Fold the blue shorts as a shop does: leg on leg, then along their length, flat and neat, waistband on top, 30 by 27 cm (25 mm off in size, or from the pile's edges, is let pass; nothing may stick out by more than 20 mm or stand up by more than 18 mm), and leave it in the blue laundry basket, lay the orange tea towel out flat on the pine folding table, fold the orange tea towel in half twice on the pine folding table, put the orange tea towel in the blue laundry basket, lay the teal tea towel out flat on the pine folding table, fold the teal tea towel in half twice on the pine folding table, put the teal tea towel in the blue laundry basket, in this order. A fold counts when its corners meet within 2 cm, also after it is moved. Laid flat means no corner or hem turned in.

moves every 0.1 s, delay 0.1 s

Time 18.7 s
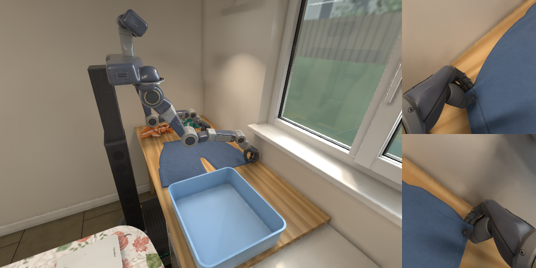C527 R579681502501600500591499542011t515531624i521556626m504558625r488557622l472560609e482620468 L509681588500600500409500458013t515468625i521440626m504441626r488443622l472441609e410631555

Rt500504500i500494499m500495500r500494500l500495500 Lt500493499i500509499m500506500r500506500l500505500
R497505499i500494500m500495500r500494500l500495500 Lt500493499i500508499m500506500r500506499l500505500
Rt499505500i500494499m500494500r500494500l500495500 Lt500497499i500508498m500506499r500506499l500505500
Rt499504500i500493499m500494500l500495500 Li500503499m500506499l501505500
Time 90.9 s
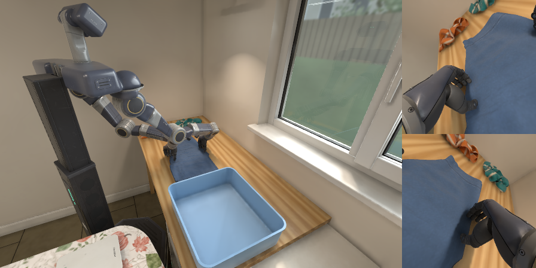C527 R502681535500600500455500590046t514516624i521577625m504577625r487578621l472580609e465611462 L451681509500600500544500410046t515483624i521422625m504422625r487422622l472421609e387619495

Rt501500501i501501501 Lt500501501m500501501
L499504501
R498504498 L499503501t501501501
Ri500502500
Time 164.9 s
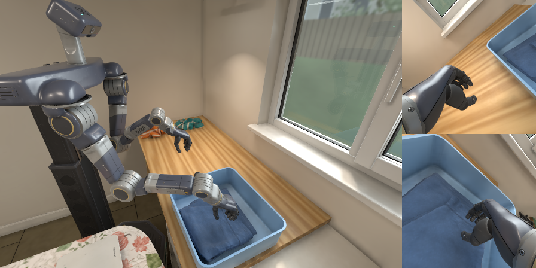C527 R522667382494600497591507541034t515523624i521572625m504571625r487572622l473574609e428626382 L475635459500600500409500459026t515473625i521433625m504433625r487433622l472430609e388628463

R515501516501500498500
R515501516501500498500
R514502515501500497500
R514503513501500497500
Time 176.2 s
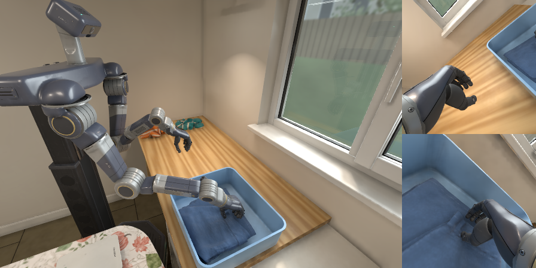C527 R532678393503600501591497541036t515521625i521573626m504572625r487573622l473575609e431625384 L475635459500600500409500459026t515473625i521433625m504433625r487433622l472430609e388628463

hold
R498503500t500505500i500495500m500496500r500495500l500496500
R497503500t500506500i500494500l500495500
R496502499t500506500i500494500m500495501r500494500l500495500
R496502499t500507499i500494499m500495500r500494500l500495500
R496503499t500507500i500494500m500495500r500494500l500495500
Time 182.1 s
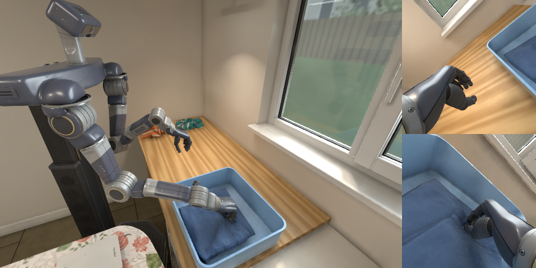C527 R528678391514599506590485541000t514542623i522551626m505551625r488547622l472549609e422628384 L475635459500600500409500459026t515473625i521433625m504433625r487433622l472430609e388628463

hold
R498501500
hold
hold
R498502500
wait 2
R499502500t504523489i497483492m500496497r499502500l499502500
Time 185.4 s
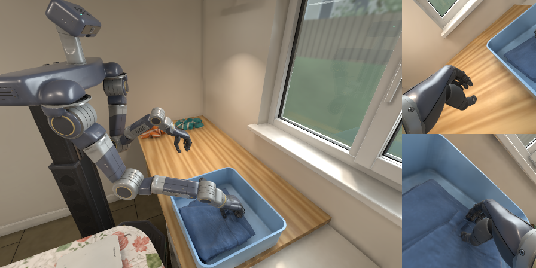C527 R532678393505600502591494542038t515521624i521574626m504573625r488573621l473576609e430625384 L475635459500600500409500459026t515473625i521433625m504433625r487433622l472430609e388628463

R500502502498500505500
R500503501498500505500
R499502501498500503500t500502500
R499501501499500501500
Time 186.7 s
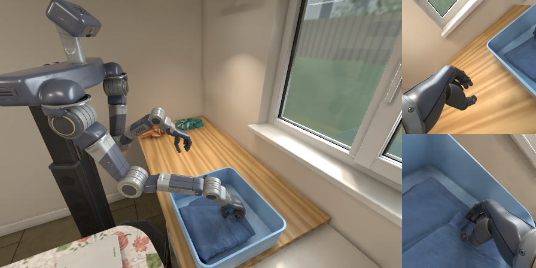C527 R532679393498600499591503542037t515521624i521573626m504573625r488573621l473575609e434623384 L475635459500600500409500459026t515473625i521433625m504433625r487433622l472430609e388628463

R496501499i500494500m500495500r500496500
R495502499501500499500t500505500i500493500m500495500r500496500l500495500
R495502499t500505500i500493500m500495500r500496500l500495500
R495502498500500499500i500492499m500495500r500496500
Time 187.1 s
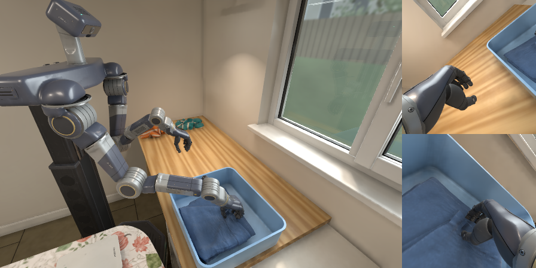C527 R531679393499600500591501542026t514525624i521565626m504566625r488567621l473567609e432624384 L475635459500600500409500459026t515473625i521433625m504433625r487433622l472430609e388628463

R495502498t501505500i500492499m500495500r500496500l500496500
R495503499t500505500i500492499m500494500r500496500l500496500
R495503499t500505500m500494500r500496500l500496500
R494503498t500506500i500494500m500494500r500496500l500496500
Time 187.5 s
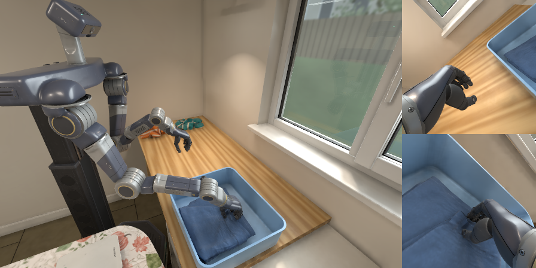C527 R530679392500600499591500542016t515529625i521557625m504561626r488563621l473563609e431625384 L475635459500600500409500459026t515473625i521433625m504433625r487433622l472430609e388628463

R494503498t500506500i500495500m500494500r500495500l500496500
R494503498t500507500i500494500m500494500r500495500l500496500
R495502498t500507499i500493499m500493499r500495500l500496500
R495503499t500508499i500492498m500493499r500495500l500496500
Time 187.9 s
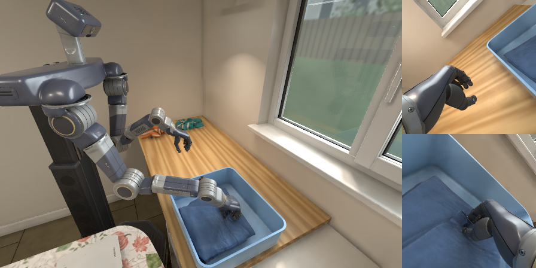C527 R529678392500600499591500542007t515533625i521554627m504556627r487558622l472558609e429625384 L475635459500600500409500459026t515473625i521433625m504433625r487433622l472430609e388628463

R494503499t500503499m500492499r500495500l500496500
R495503499i500496499m500492499r500495500l500495500
Rt501512496i499493497m500495497r500492500l500494500
Rt502524492i498487495m501493495
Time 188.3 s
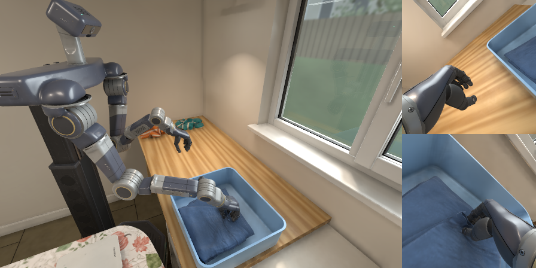C527 R528678391500600499591500542005t515532625i522551626m503552627r487552622l472552609e429626384 L475635459500600500409500459026t515473625i521433625m504433625r487433622l472430609e388628463

Rt504534486i498482492m501491494
Rt504535485
R497502500501500500500i499481492
hold
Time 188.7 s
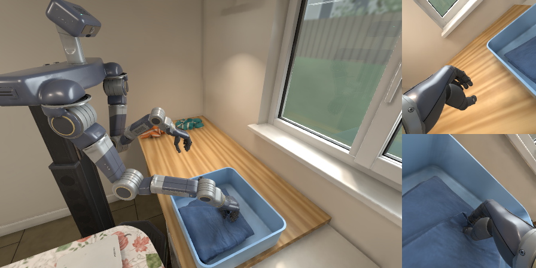C527 R528678391501600500591500542002t514535625i519551626m503552626r487549622l472550609e428626384 L475635459500600500409500459026t515473625i521433625m504433625r487433622l472430609e388628463

R498503500m502490495
Rt505534485
hold
hold
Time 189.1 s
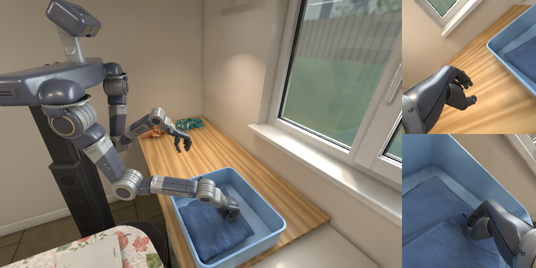C527 R528678391501600500591500542002t514534625i520550626m505551626r487548622l472549609e428626384 L475635459500600500409500459026t515473625i521433625m504433625r487433622l472430609e388628463

R499496500501500499500
R498493501501500497500
R498491501502501496500
R498488501502500496500
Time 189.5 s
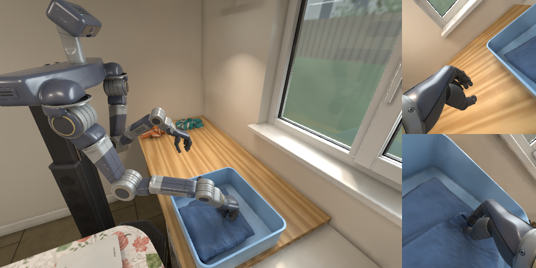C527 R528676391504600502591496542002t514535625i520550626m505552626r487548622l472549609e426627384 L475635459500600500409500459026t515473625i521433625m504433625r487433622l472430609e388628463

R499487500502500496500
R500487500502500497500
R501488501502500497500
R501488501501500497500
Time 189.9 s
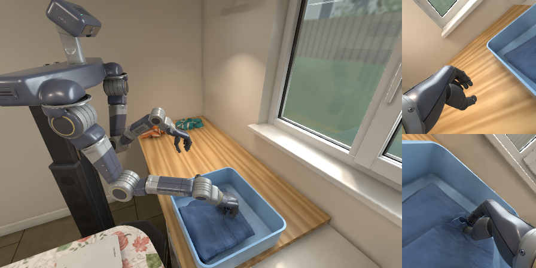C527 R528671391509600504590490541002t514535625i520551626m505552626r487547622l472549609e425627383 L475635459500600500409500459026t515473625i521433625m504433625r487433622l472430609e388628463

R501488502501500496500i499481491
R501488502502500496500
R502489502502500497500
R502489502501500497500
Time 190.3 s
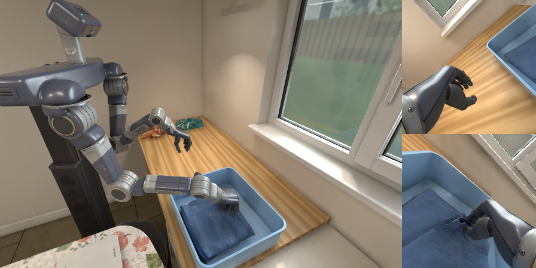C527 R529667392514599506590485541001t515535625i522551626m505552627r487547622l472549609e424628384 L475635459500600500409500459026t515473625i521433625m504433625r487433622l472430609e388628463

Ri497481491
R500497501501500499500
hold
hold
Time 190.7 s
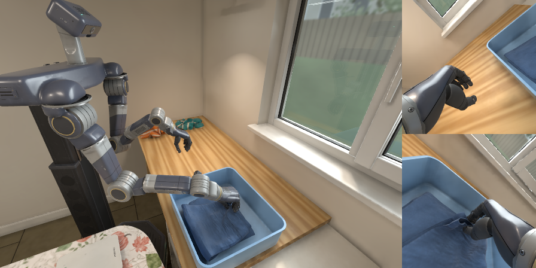C527 R530664392516598508590482541001t514536625i522551626m505552627r487547622l472549609e424628384 L475635459500600500409500459026t515473625i521433625m504433625r487433622l472430609e388628463

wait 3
R499498501
R499488501500500499500
R499477501501500498500
R499472501501500497500
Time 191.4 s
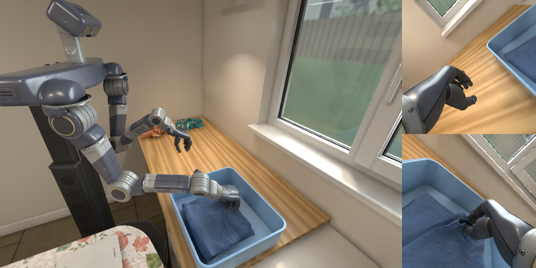C527 R530660392517598508589481541001t514536625i522551626m505552627r487547622l472549609e424628384 L475635459500600500409500459026t515473625i521433625m504433625r487433622l472430609e388628463

R499472500501500497500
R499472500501500498500
R499472500501500498500
R498472500501500498500
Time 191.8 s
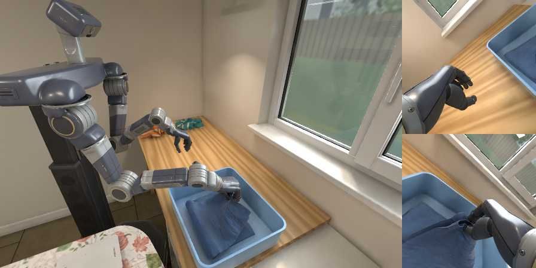C527 R530649392521597509589477540001t514536625i522551626m505552627r487547622l472549609e424628383 L475635459500600500409500459026t515473625i521433625m504433625r487433622l472430609e388628463

R497472500501500498500
R497472499501500497500
R497472499501500497500
R497472500501500498500
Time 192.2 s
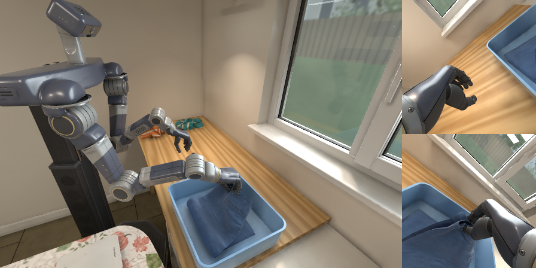C527 R530636392525596511588473540001t514536625i522551626m505552627r487547622l472549609e426627383 L475635459500600500409500459026t515473625i521433625m504433625r487433622l472430609e388628463

R497472500501500498500
R497473500501500498500
R497472500501500498500
R498472500501500498500
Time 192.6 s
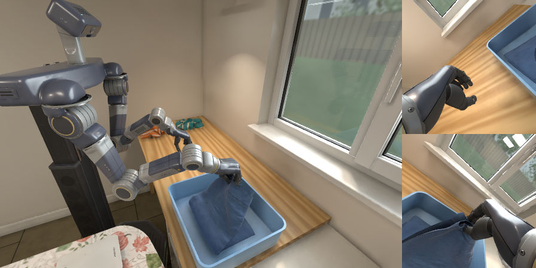C527 R529625392527595512587470540001t514536625i522551626m505552627r487547622l472549609e429626383 L475635459500600500409500459026t515473625i521433625m504433625r487433622l472430609e388628463

R498473500501500498500
R498472500501499498500
R497472500501499498500
R497472500501500497500
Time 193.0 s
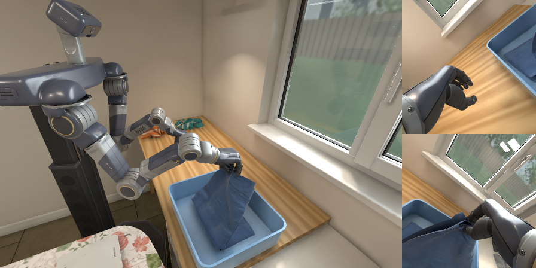C527 R529613391530594514586467540001t514536625i522551626m505552627r487547622l472549609e434623382 L475635459500600500409500459026t515473625i521433625m504433625r487433622l472430609e388628463

R498474500501500498500
R498483500501500499500
hold
hold
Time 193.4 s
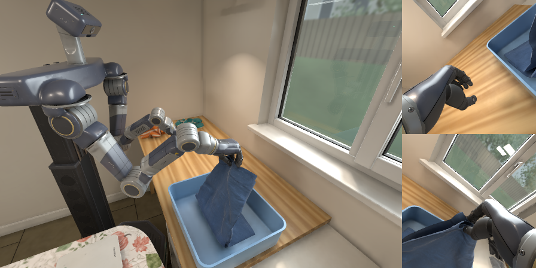C527 R528605391533593515585464539001t514536625i522551626m505552627r487547622l472549609e438621382 L475635459500600500409500459026t515473625i521433625m504433625r487433622l472430609e388628463

hold
hold
R499499501
hold
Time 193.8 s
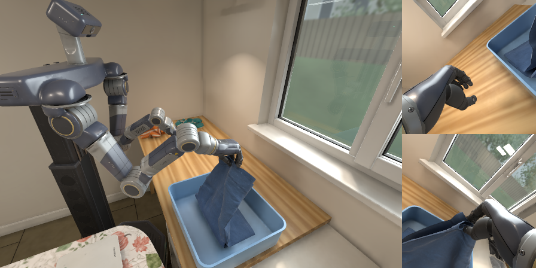C527 R528605391533593515585464539001t514536625i522551626m505552627r487547622l472549609e438621382 L475635459500600500409500459026t515473625i521433625m504433625r487433622l472430609e388628463

hold
hold
hold
hold
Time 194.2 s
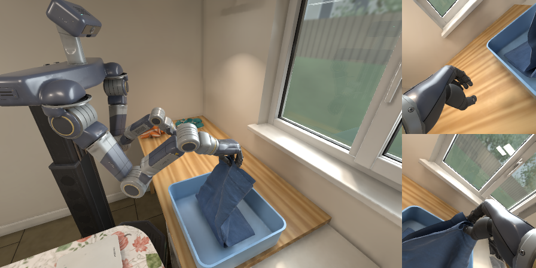C527 R528605391533593515585464539001t514536625i522551626m505552627r487547622l472549609e438621382 L475635459500600500409500459026t515473625i521433625m504433625r487433622l472430609e388628463

hold
hold
hold
hold
hold
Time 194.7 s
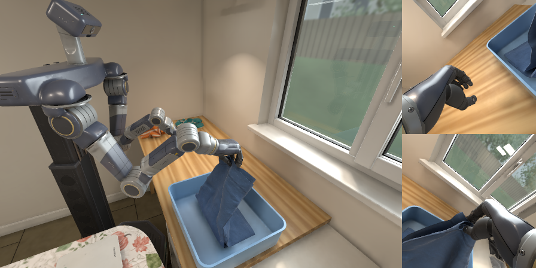C527 R528605391533593515585464539001t514536625i522551626m505552627r487547622l472549609e438621382 L475635459500600500409500459026t515473625i521433625m504433625r487433622l472430609e388628463

hold
hold
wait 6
R499489501500502499500
R499479501501505498500
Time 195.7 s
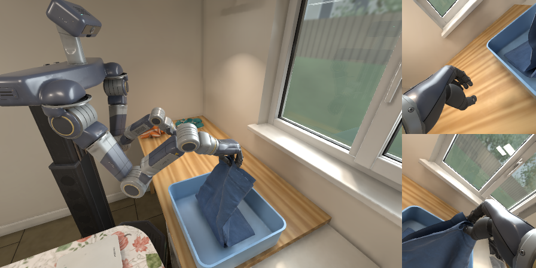C527 R528605391533593515585464539001t514536625i522551626m505552627r487547622l472549609e438620382 L475635459500600500409500459026t515473625i521433625m504433625r487433622l472430609e388628463

R499475502501506497500
R499476502500505497500
R499476502500505498500
R500476502501505498500
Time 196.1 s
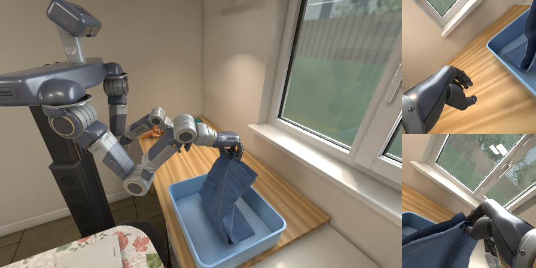C527 R529596391537592513586461532001t514536625i522551626m505552627r487547622l472549609e441619382 L475635459500600500409500459026t515473625i521433625m504433625r487433622l472430609e388628463

R500476502501505498500
R500476502501505498500
R501476503501505497500
R501477503500505497500
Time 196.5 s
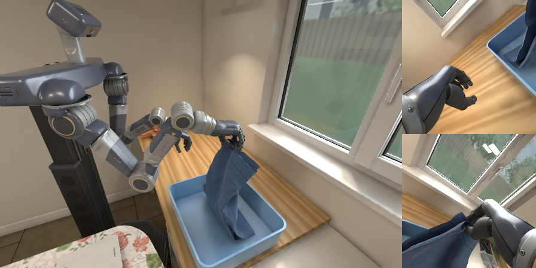C527 R530584392541591511587458524000t514536625i522551626m505552627r487547622l472549609e447614384 L475635459500600500409500459026t515473625i521433625m504433625r487433622l472430609e388628463

R501476502500506498500
R501477502500505498500
R501486502500503499500
hold
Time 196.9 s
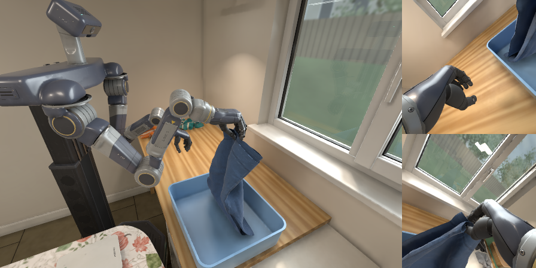C527 R531576392544589508588455517000t514537625i522551626m505552627r487547622l472549609e451610385 L475635459500600500409500459026t515473625i521433625m504433625r487433622l472430609e388628463

hold
hold
hold
hold
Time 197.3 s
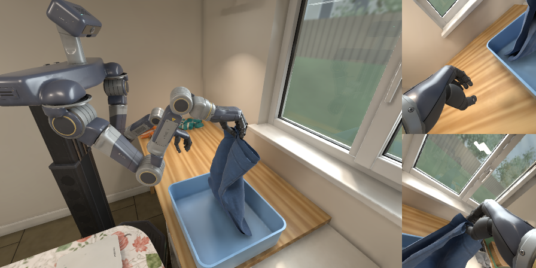C527 R531575392544589508588455516000t514537625i522551626m505552627r487547622l472549609e452609385 L475635459500600500409500459026t515473625i521433625m504433625r487433622l472430609e388628463

hold
hold
hold
hold
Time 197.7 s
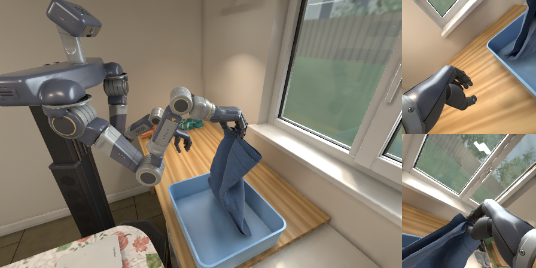C527 R531575393544589508588455516000t514537625i522551626m505552627r487547622l472549609e452609385 L475635459500600500409500459026t515473625i521433625m504433625r487433622l472430609e388628463

hold
hold
hold
hold
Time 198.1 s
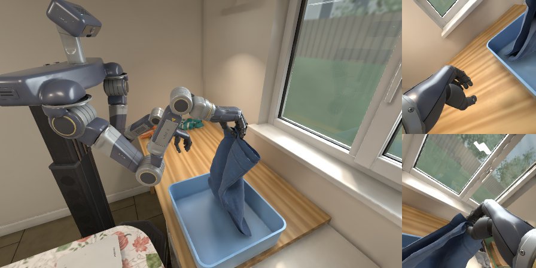C527 R531575392544589508588455516000t514537625i522551626m505552627r487547622l472549609e452609385 L475635459500600500409500459026t515473625i521433625m504433625r487433622l472430609e388628463

hold
hold
hold
R494498499
